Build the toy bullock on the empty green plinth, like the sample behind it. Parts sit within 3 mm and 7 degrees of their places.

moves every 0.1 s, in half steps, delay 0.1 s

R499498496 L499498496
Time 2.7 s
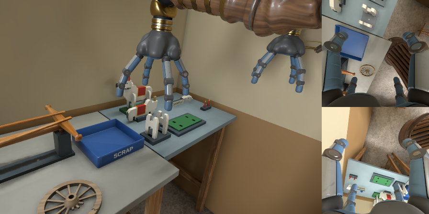C523 R626538449500600500406500465195t500390679i609500679m500609679r391500679e680474360 L502547396500600500594500535195t500610679i610500679m500390679r390500679e561484310

Le508486512
Le524468522
L499498498e532454528
Le533450531
Le531448532
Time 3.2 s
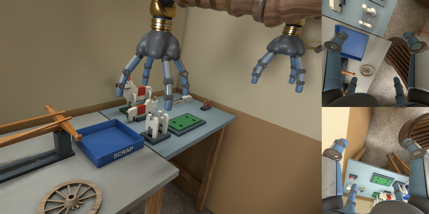C523 R626539449500600500406500465195t500390679i609500679m500609679r391500679e679474360 L502547396500600500594500535195t500610679i610500679m500390679r390500679e567476315

Le529448531
Le525444532
Le523444533
Le521444533
Le517444532
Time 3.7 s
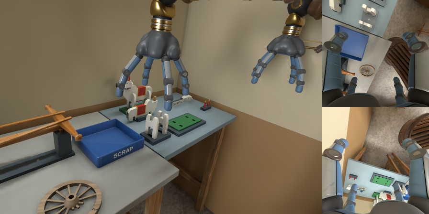C523 R626538449500600500406500465195t500390679i609500679m500609679r391500679e680474360 L502547396500600500594500535195t500610679i610500679m500390679r390500679e574461323

Le513440534
Le509440535
Le507442534
Le503442535
Le501438535
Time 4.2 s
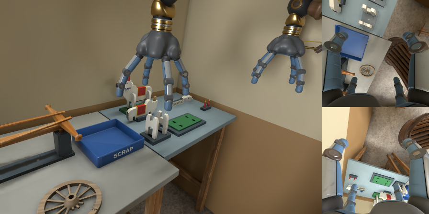C523 R626538449500600500406500465195t500390679i609500679m500609679r391500679e679474360 L502547396500600500594500535195t500610679i610500679m500390679r390500679e577445332

Le496440535
Le492442534
Le488442535
Le486444534
Le487460525
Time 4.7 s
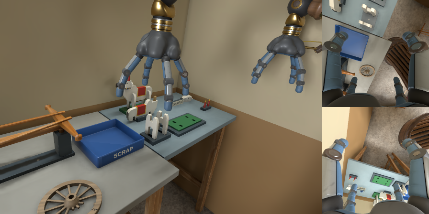C523 R626538449500600500406500465195t500390679i609500679m500609679r391500679e680474360 L502547396500600500594500535195t500610679i610500679m500390679r390500679e576428340

hold
hold
hold
R490500488500498500500 L494496489t500496500i495500500m500505500r505500500
R480502477500496500500 L488494483t500490500i490500500m500510500r510500500
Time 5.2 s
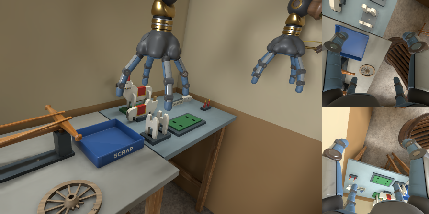C523 R625539448500600500407500464195t500390679i609500679m500609679r391500679e679474359 L501547395500600500594500535194t500607679i607500679m500393679r393500679e575426342

R467506462500492500500 L479490475t500488500i488500500m500512500r512500500
R455508451502488499500 L473486469t500490500i489500500m500511500r511500500
R442514437500486500500 L465480457t500493500i489500500m500511500r511500500
R433516427500484500500 L458476446500498500500t500495500i489500500m500511500r511500500e494490508
R429518422500482500500 L453474439t500495500i489500500m500511500r511500500
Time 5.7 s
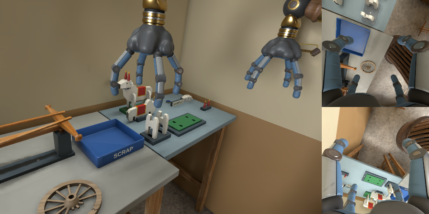C523 R612542435500600501411500454195t500390679i609500679m500609679r391500679e678480353 L494543386500600500593500536164t500593679i590500679m500410679r410500679e575424342

R426518421498482501500 L451474438t500494500i489500500m500511500r511500500
R429518422497484499500 L449474439t500492500i489500500m500511500r511500500
R429520422500482500500 L448474437t500492500i489500500m500511500r511500500
R429520422500482500500 L448472437500498500500t500491500i488500500m500512500r512500500
R426518421498482501500 L450472436t500491500i488500500m500512500r512500500e480498517
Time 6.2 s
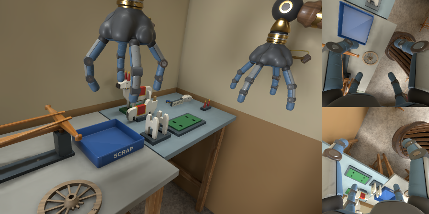C523 R591548412500600501421501438195t500390679i609500679m500609679r391500679e673487348 L479535368500600501593500536132t500580679i572500679m500428679r428500679e573424344

R426518421498482501500 L450474436t500491500i488500500m500512500r512500500e477498520
R429518422500482500500 L448474437t500491500i488500500m500512500r512500500
R428518420500482500500 L448474437t500491500i488500500m500512500r512500500
R429518422498482501500 L448474437t500489500i488500500m500512500r512500500
R427518423498484501500 L450474436498498501500t500488500i487500500m500513500r513500500
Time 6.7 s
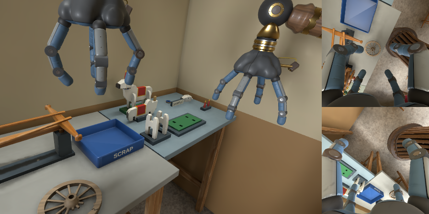C523 R573553393500600501432501427195t500390679i609500679m500609679r391500679e666492348 L467528353500600501593500537103t500567679i556500679m500444679r444500679e565426350

R427520423498484501500 L450472436t500488500i487500500m500513500r513500500
R428520420500482500500e454520502 L450474436500498500500t500487500i487500500m500513500r513500500
R428518420500482500500e452522501 L448474437t500487500i487500500m500513500r513500500
R426518421500482500500e448522502 L448474437t500487500i487500500m500513500r513500500
R429518422500482500500e446524501 L448474437t500487500i487500500m500513500r513500500
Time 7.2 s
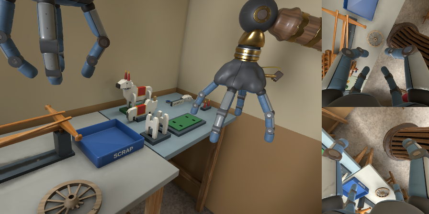C523 R551559370501600500446501416195t500390679i609500679m500609679r391500679e654497349 L452520334500600501593500538060t500545679i535500680m500465680r465500680e552430357

R429518422498482501500e442524496 L450474436t500487499i494500499m500506499r506500499
R429518422499482503500e439524492 L451474438t500487499i495500499m500505499r505500499
R429520422501482502500e436524489 L451474440500498500500t500497499i494500498m500506498r506500498
R429520422500484500500e432524486 L454476441t500491496i482500492m500518492r518500492
R433516427500484500500e435522481 L460478448t500497500i500500501m500500501r500500501
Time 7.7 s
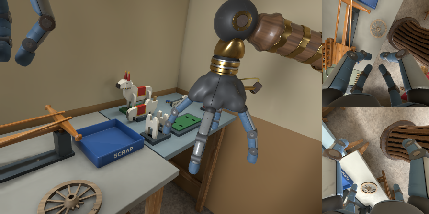C523 R534564351501600500460500409195t500390679i609500679m500609679r391500679e637504347 L440514320500600501592500538036t500532677i523500677m500477677r477500677e533434363

R441514435501486502500e444520476 L465482457t500498501i504500502m500496502r496500502
R456512449501488502500e457516478 L474486466t500500502i509500504m500491504r491500504
R469508462501492502500 L483490474t500497499i495500498m500504498r505500498
R479506473501494502500 L488492481t500489494i482500490m500518490r518500490
R483504480 L491492486t500499500i499500500m500501500r501500500
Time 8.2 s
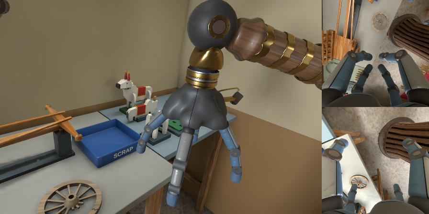C523 R522568339501600500469501405195t500390679i609500679m500609679r391500679e625508341 L433510312500600501592500538026t500525676i520500675m500480675r480500675e521437366

R492502488500498500500 Lt500502502i508500503m500492503r492500503
Lt500505504
R502498499 L501500497
hold
Li501500501m500499501r499500501
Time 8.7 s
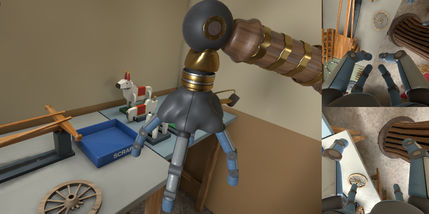C523 R521568337501600500470500405195t500390679i609500679m500609679r391500679e624508341 L432510311500600501592500538036t500528679i527500678m500472678r473500678e520437366

hold
L503498495
R501498497
hold
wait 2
B502498499
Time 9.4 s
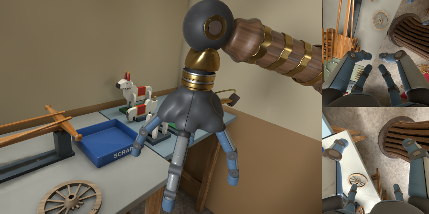C523 R521568337501600500470500405195t500390679i609500679m500609679r391500679e624508341 L432510311500600501592500538036t500528679i528500679m500472679r472500679e520437366

B506494495
B513488490
B520481484
B527474479
B533468475
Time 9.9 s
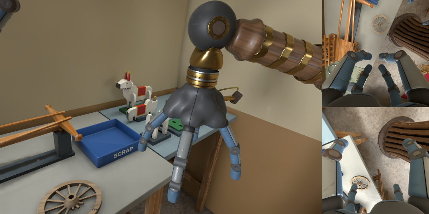C523 R527568347501600501466501406195t500390679i609500679m500609679r391500679e632508348 L437510323500600501594499535036t500528679i528500679m500472679r472500679e530437378

B537463472
B540460468
B543457465
R502498493 B545455464
B546454464
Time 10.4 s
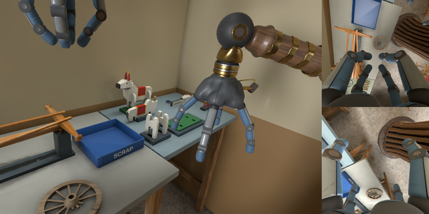C523 R551568379501600500455501410195t500390679i609500679m500609679r391500679e656508368 L459510366500600501597500524036t500528679i528500679m500472679r472500679e558437410

B546454463
B545455464
B543457465
B541460468
B537464471
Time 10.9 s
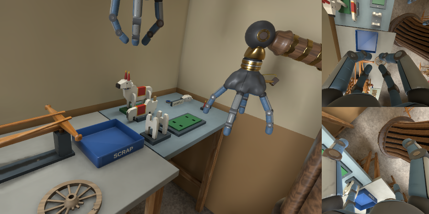C523 R582568411501600500444500417195t500390679i609500679m500609679r391500679e684508385 L490510411500600500599500510036t500528679i528500679m500472679r472500679e592437440

B531469475
B526475479
B520481485
B513487490
B506494495
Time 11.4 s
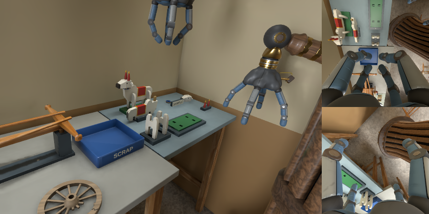C523 R603568427500600500437500422195t500390679i609500679m500609679r391500679e700508393 L511510435500600500600500502036t500528679i528500679m500472679r472500679e612437455

hold
hold
hold
hold
hold
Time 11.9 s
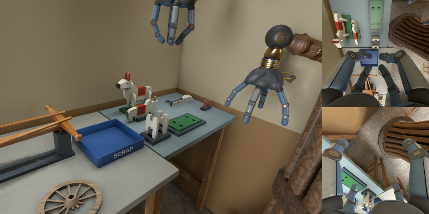C523 R603568428501600500437501422195t500390679i609500679m500609679r391500679e700508393 L511510436500600501600500502036t500528679i528500679m500472679r472500679e613437455

hold
hold
hold
L498498494500498500500
L499500496500500500500
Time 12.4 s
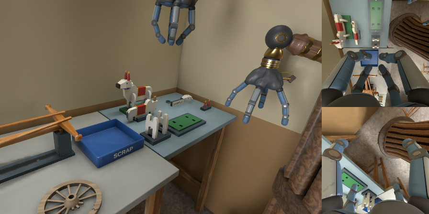C523 R604568428501600500437500422195t500390679i609500679m500609679r391500679e701508393 L512510436500600500600500502036t500528679i528500679m500472679r472500679e613437455

R499502498 L499502498
R502512499e498512501 L502510499e502512499
R501522497e498526501 L501522497e502522499
R501532497e498536501 L501532497e500534500
R499540498e498540501 L499540498e500540500
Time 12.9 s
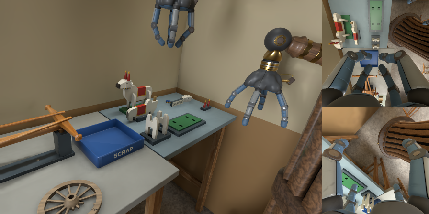C523 R604573428501600500437500422195t500390679i609500679m500609679r391500679e701513393 L512515436500600500600500502036t500528679i528500679m500472679r472500679e613442455

R499548498e500542500 L499548498e501546497
R499550498e500542500 L499550498e501546497
R501546497e500542500 L501546497e501544497
R501542497e500542500 L501542497e502542499
R499540498e498542501 L501540497e500540500
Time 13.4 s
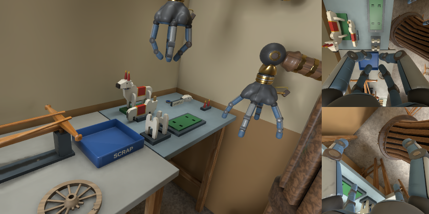C523 R604586428501600500437501422195t500390679i609500679m500609679r391500679e701524393 L511528436500600500600500502036t500528679i528500679m500472679r472500679e613454454

R499540498e498542501 L499540498e500540500
R499538498e498542501 L499538498e500540500
R501538497e500542500 L499538498e500540500
R501540497e500542500 L501540497e502542499
R501542497e498542501 L501542496e502542499
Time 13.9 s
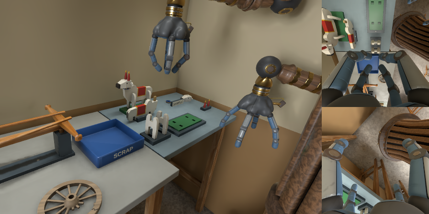C523 R604597428501600500437500422195t500390679i609500679m500609679r391500679e701536393 L511539436500600500600500502036t500528679i528500679m500472679r472500679e613466455

R500542500e498542501 L501542496e500542500
R500540500e498542501 L499540498e500540500
R499538498e498542501 L499538498e502540499
R501540497e500542500 L499538498e502540499
R501540497e500542500 L501538497e502540499
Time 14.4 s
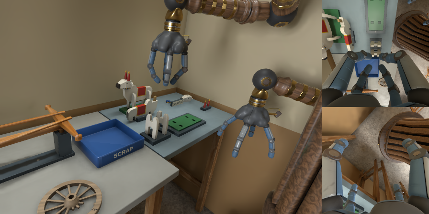C523 R604609428501600500437500422195t500390679i609500679m500609679r391500679e701547394 L511551436500600500600500502036t500528679i528500679m500472679r472500679e613477455

R499540498e498542501 L501540497e502542499
R499540498e498542501 L501540497e502542499
R501536497e497542499 L499536498e500540500
R501528497e497542499 L499528498e501534502
R499518498e497530499 L499518498e501522502
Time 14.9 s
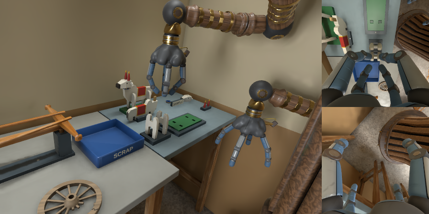C523 R604619428501600500437500422195t500390679i609500679m500609679r391500679e701559393 L511561436500600500600500502036t500528679i528500679m500472679r472500679e613488455

L501508497
hold
hold
hold
L499512498
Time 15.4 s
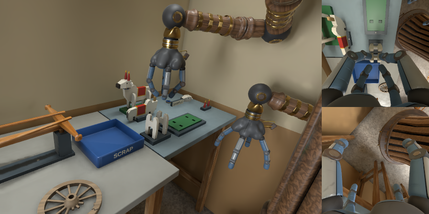C523 R603620428501600500437500422195t500390679i609500679m500609679r391500679e700560393 L512562436500600500600500502036t500528679i528500679m500472679r472500679e613489455

L502526499
L504546501
L505566503
L505580503
L505584503
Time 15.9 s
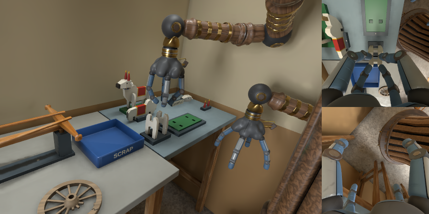C523 R604620428501600500437500422195t500390679i609500679m500609679r391500679e700560393 L512574437500600500600500502036t500528679i528500679m500472679r472500679e614496451

L504572501
L501556497
L501538497
L499522498
hold
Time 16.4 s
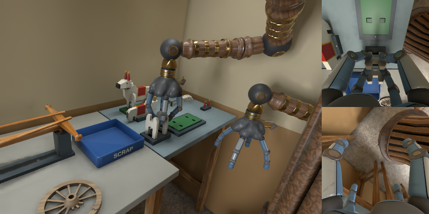C523 R603620428501600500437500422195t500390679i609500679m500609679r391500679e700560393 L513591437500600500600500502036t500528679i528500679m500472679r472500679e614502448

hold
L501500497
hold
Lt500497500i497500500m500503500r503500500
Lt500495500i495500500m500505500r505500500
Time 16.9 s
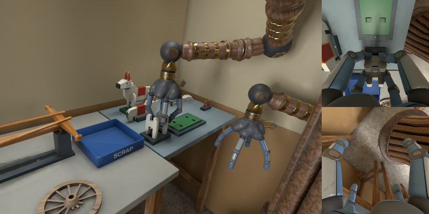C523 R604620428501600500437500422195t500390679i609500679m500609679r391500679e700560393 L513591437500600500600500502036t500528679i528500679m500472679r472500679e614502448

Lt500495500i494500500m500506500r506500500
Lt500495500i494500500m500506500r506500500
Lt500495500i494500500m500506500r506500500
Lt500495500i494500500m500506500r506500500
Lt500499500i498500499m500502499r502500499
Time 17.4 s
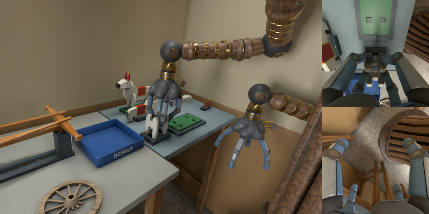C523 R604620428501600500437500422195t500390679i609500679m500609679r391500679e700560393 L513591437500600500600500502021t500520680i520500680m500479680r480500680e614502448

Lt500497497i494500496m501506496r506501496
Lt500494496i490499494m501510494r511501494
Lt500492495i488499493m501512493r513501493
L499498498i489498494r511502494
Lm502509495
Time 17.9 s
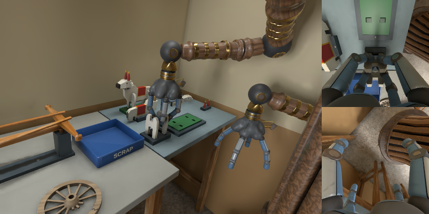C523 R604620428501600500437500422195t500390679i609500679m500609679r391500679e700560393 L513591437500600500600500502016t500519678i517502678m499482678r483498678e614502448

L499496498i491496496r509504495
L499488498i491496495m503508496r509505495
L500476500
L503458501e504474511
L508444506
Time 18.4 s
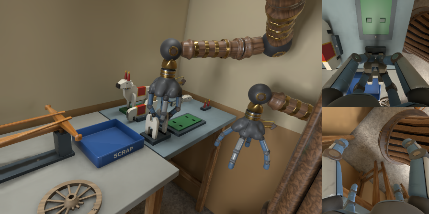C523 R603620428501600500437500422195t500390679i609500679m500609679r391500679e700560393 L513586438500600500600500502016t500518678i517502678m498483678r483498678e615499449

L524442524i491495496m504509496r510506495
L543448541
L560462556
L569476566i491495495m505509495r510507495
L573488571
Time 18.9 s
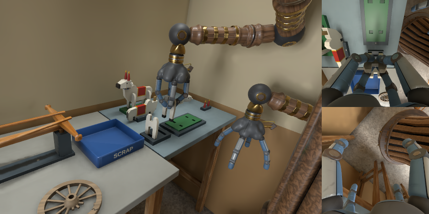C523 R604620428501600500437500422195t500390679i609500679m500609679r391500679e700560393 L523574448500600500600500502016t500518678i517501678m498483678r483498678e628486445

L574496573
L572506574499502498500i491494495r510508495
R499500498 L569512572
L565518565e526482477
L556524556m506508496e519492481
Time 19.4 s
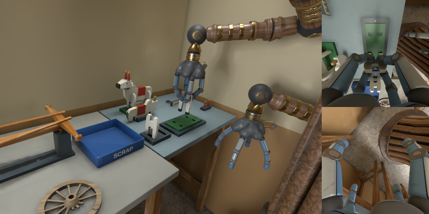C523 R604620428501600500437500422195t500390679i609500679m500609679r391500679e700560393 L545576470500600499600500501016t500519678i517502678m498483678r483499678e639479436

L543530541e509502489
L528532527e504510492
L512528513e501514496
L503520501e498510501
Li491493495m507508496
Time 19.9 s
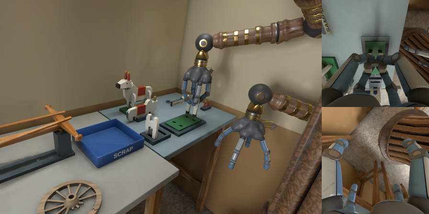C523 R604620428501600500437500422195t500390679i609500679m500609679r391500679e700561393 L552584477500600500600500501016t500519678i517501678m498483678r483499678e641481434

hold
hold
hold
L499500498
L499502498
L499502498498500501500
